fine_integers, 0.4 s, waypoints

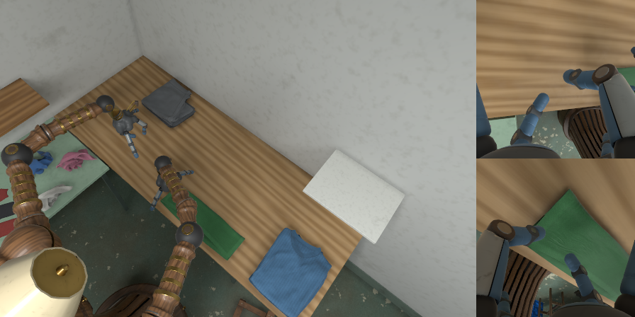R 657 291 874, 0 -8 -100, 1 -100 8, 51, tips 0 -35 179, 146 0 158, 0 36 179, -146 0 158. L 723 606 1037, 26 -21 -94, 72 -61 34, 41, tips 0 30 179, 146 0 157, 0 -30 179, -146 0 157. Base. Camera 295 -377 2520, 40 29 -87, 66 -75 6
65664,29145,87376,30640,143,-65,5131,0,-3536,17880,14585,-17,15750,8,3555,17857,-14553,-12,15766,72285,60633,103676,25623,11888,2121,4059,0,3002,17901,14592,0,15738,-40,-3017,17925,-14567,-10,15728,0,0,0

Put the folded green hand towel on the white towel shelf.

65709,30387,82285,30645,139,-50,5146,0,-3545,17879,14533,-18,15786,8,3567,17853,-14583,-13,15739,72276,60684,103645,25615,11896,2126,4107,0,3009,17900,14648,0,15784,-47,-3005,17928,-14624,-11,15698,9,8,2
